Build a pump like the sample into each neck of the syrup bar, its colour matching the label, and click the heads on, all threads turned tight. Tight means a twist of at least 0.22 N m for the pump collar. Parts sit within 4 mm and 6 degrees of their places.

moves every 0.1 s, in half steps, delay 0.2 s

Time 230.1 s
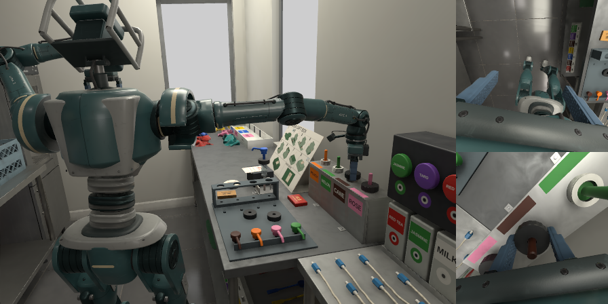C516 R609601505500600500541500591052e544530471 L379527542499600500600501491110e309484519

R499500498498608501500
R499500498500610500500
R499500498501608502500
R499500498501608502500
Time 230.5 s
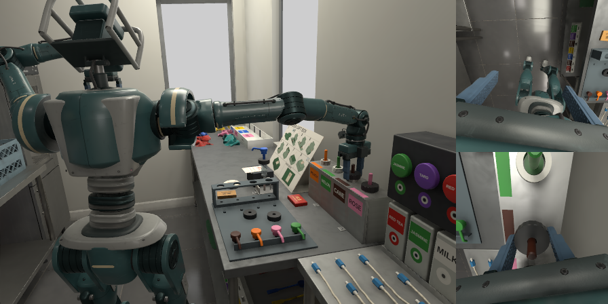C516 R609601505501600500595499532052e544529471 L379527542499600500600501491110e309484519

R499500498499610503500
R500500500499610503500
R500500500500608500500
R500500500500610500500
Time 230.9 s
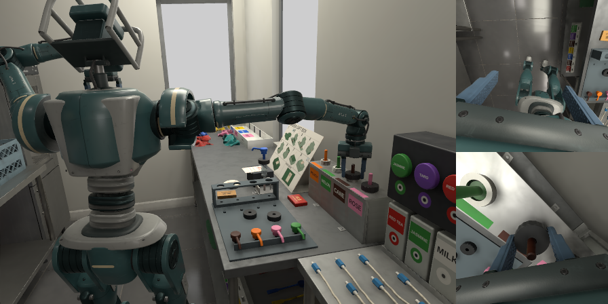C516 R609601505500600500588500453052e544529471 L379527542499600500600501491110e309484519

R500500500501610502500e498494505
R500500500500608500500
R500500500500608500500
R500500500502608499500
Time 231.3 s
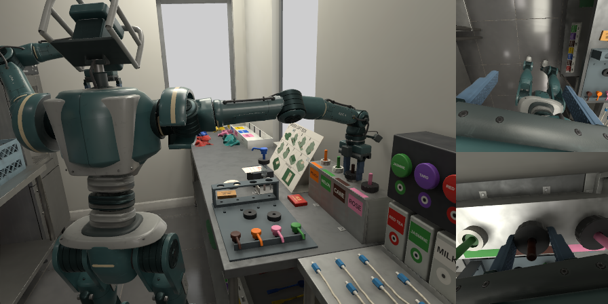C516 R609601505500600499524499403052e544528472 L379527542499600500600501491110e309484519

R500500500500608500500e497496503
R500500500500610500500
R500500500500610500500
R500500500500608500500
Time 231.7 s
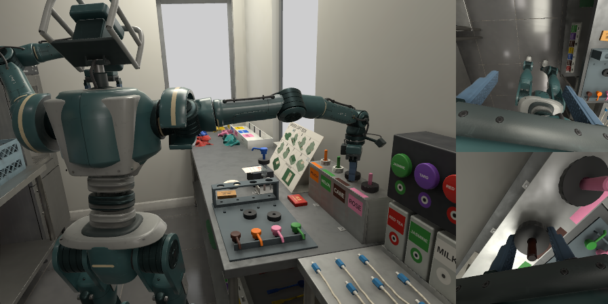C516 R609601505500600500445500416052e544527473 L379528542499600500600501491110e309484519

R500500500500608500500e498494505
R500500500500608500500
R500500500500608500500
R500500500500608500500e498494507
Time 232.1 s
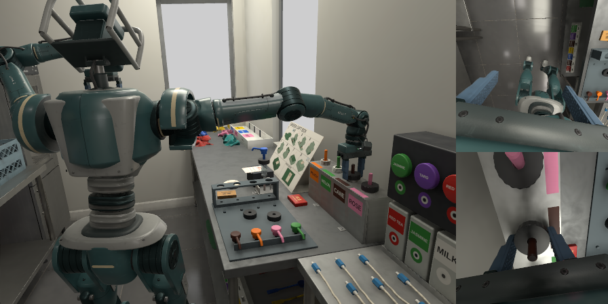C516 R609602505500600500401500483052e543527474 L379527542499600500600501491110e309484519

R500500500500580500500
R500500500500536500500
hold
hold
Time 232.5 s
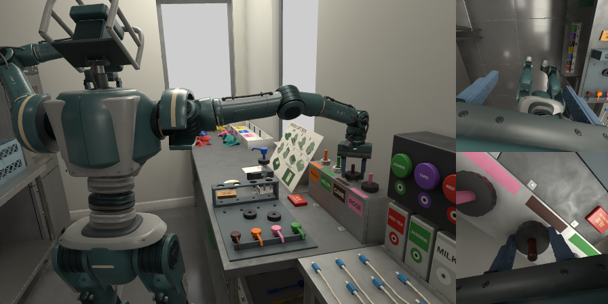C516 R609602505500600500412500548052e543526475 L379527542499600500600501491110e309484519

R500500500500500500512
hold
hold
hold
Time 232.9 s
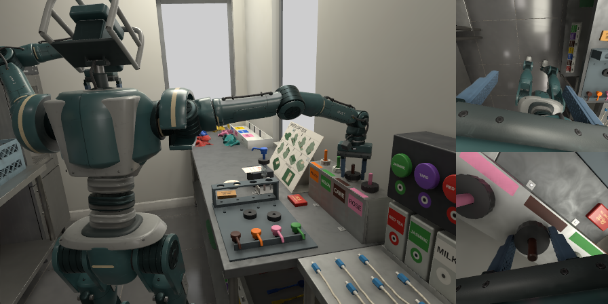C516 R609602505500600500413500549060e543526475 L379527542499600500600501491110e309484519

R500500500500490500500
R500500500500450500500
R500500500500410500500
R499500498500394500500
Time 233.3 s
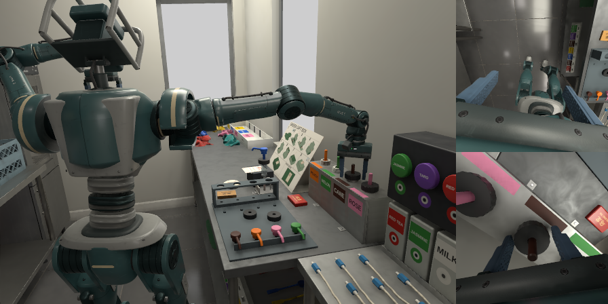C516 R609602505500600500409500541064e543526475 L379527542499600500600501491110e309484519

R499500498500390500500
R500500500500392500500
R500500500500390500500
R500500500500392500500e500500500
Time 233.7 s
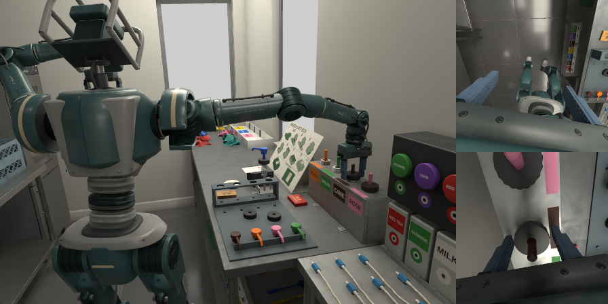C516 R609602505500600500407500463064e544527473 L379527542499600500600501491110e309484519

R500500500500392500500
R500500500500392500500
R500502500500392500500
R500500500500390500500
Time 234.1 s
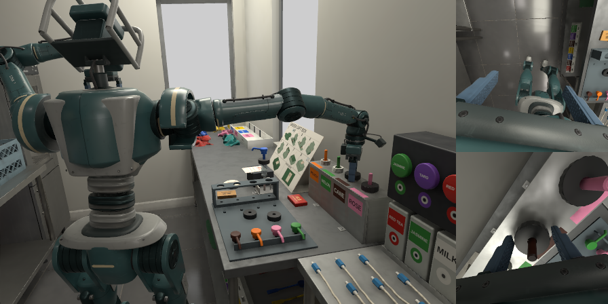C516 R609602505500600500463500407064e544527473 L379527542499600500600501491110e309484519

R500500500500392500500
R500500500500392500500
R499500498500392500500
R500500500500392500500
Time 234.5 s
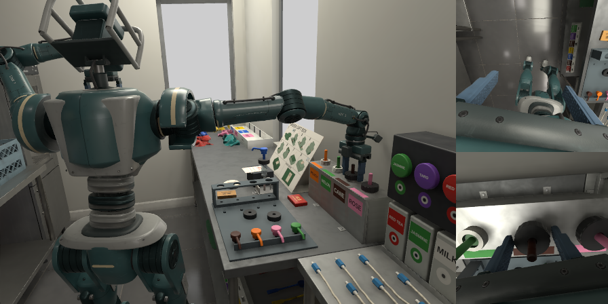C516 R609602505500600500543500410064e544528472 L379527542499600500600501491110e309484519

R500500500500392500500
R500500500500390500500
R500500500500392500500
R500500500500392500500
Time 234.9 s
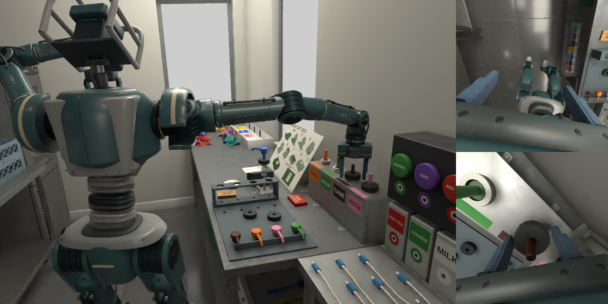C516 R609602505500600500596500471064e544529471 L379527542499600500600501491110e309484519

R500500500500392500500
R500500500500392500500
R500500500500390500500
R500500500500390500500
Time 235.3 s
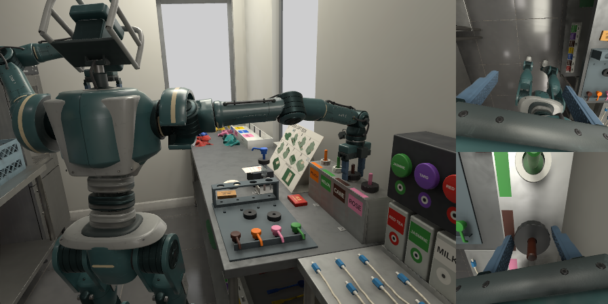C516 R609602505500600500587500550064e544529471 L379527542499600500600501491110e309484519

R500500500500402500500
R500500500502440499500
hold
R500500500500498500500
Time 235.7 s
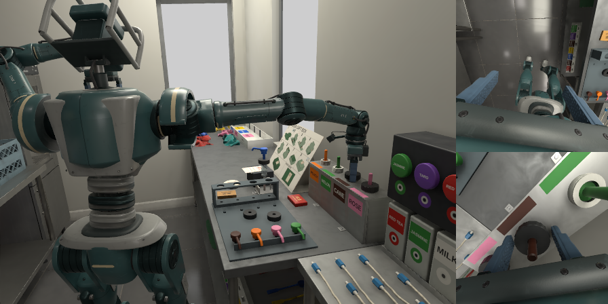C516 R609602505500600500529500596064e544530471 L379527542499600500600501491110e309484519

hold
hold
R500500500500500500484
hold
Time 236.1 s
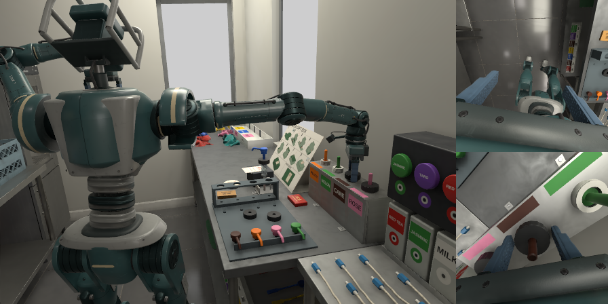C516 R609602505500600500526500597064e544530471 L379527542499600500600501491110e309484519

hold
hold
R499500498500512500500
R499500498500550500500
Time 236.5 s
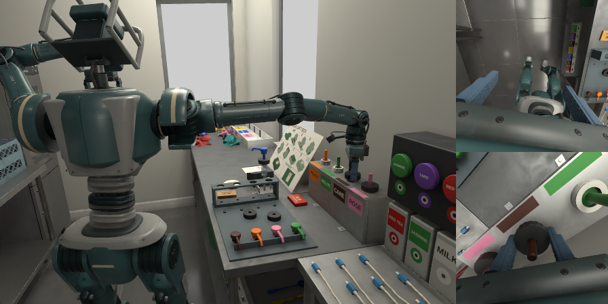C516 R609602505500600500526500597051e544530471 L379527542499600500600501491110e309484519

R500500500500588500500
R500500500500606500500
R500500500500610500500
R499500498500610500500
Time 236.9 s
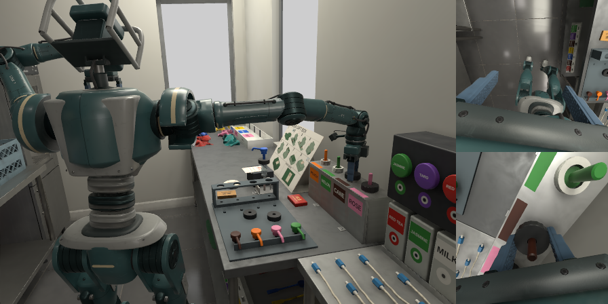C516 R609602505500600500566500575051e544530470 L379527542499600500600501491110e309484519

R499500498501608502500
R499500498501608502500
R499500498498610501500
R499500498499610503500
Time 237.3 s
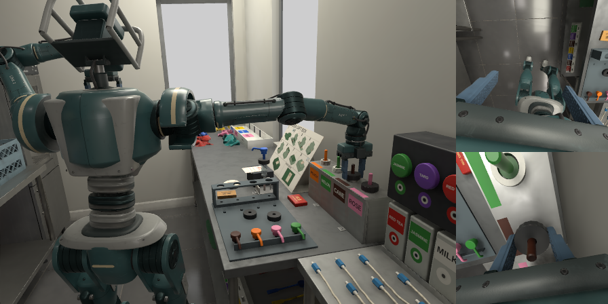C516 R609602505500600500600500502051e544529471 L379527542499600500600501491110e309484519

R499500498501610502500
R499500498500608500500
R500500500500610500500
R500500500500610500500
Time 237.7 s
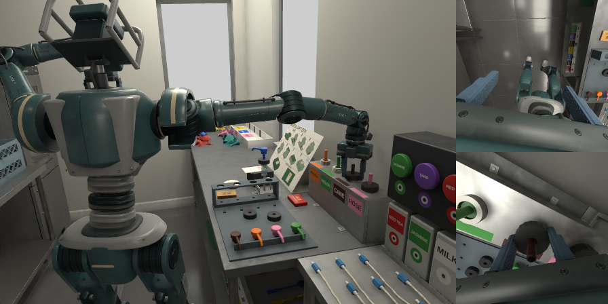C516 R609602505500600500569500428051e544529472 L379527542499600500600501491110e309484519

R500500500500610500500e499494509
R500500500500608500500
R500500500500610500500
R500500500500608500500
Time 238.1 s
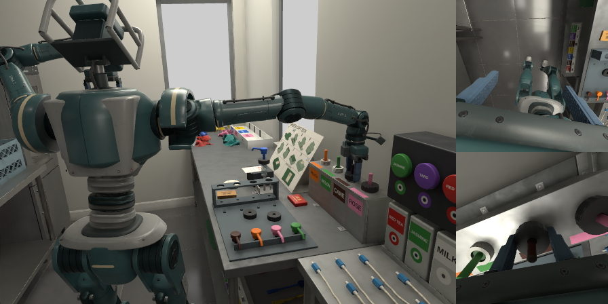C516 R609602505500600500494500400051e544528473 L379527542499600500600501491110e309484519

R500500500500610500500
R500500500500608500500
R500500500500610500500
R500500500500610500500e496490508
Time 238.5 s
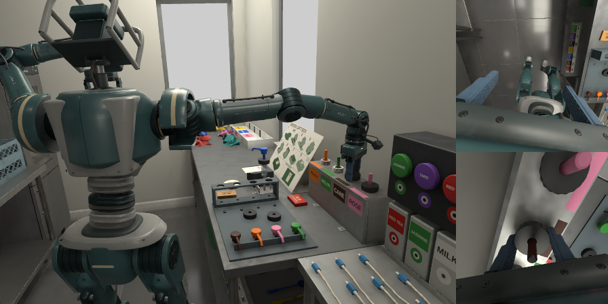C516 R609602505500600500422500437051e544527473 L379527542499600500600501491110e309484519

R500500500500608500500
R501500502500608500500
R501500502500598500500
R501500502500558500500
